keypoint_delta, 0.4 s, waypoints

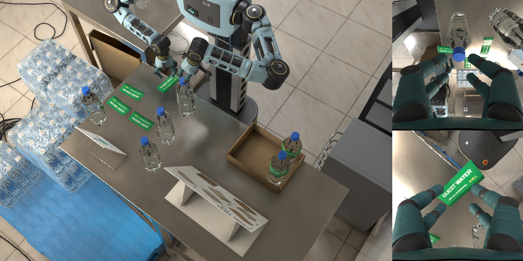R -235 1762 1263, 0 100 -1, 100 0 6, 42, tips 18 -29 131, 19 29 131, -19 28 131, -19 -29 131. L -110 1507 1073, -24 95 18, -61 0 -79, 31, tips 19 23 131, 19 -23 131, -19 -23 131, -19 23 131. Base. Camera 1840, -4 88 47, 100 5 0

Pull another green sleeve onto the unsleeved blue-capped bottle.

R515476517525500460471500544t500501500i500499500m500500500r500500500 L500500500502501505497501498i500499500m500499500r500500500 B500500500
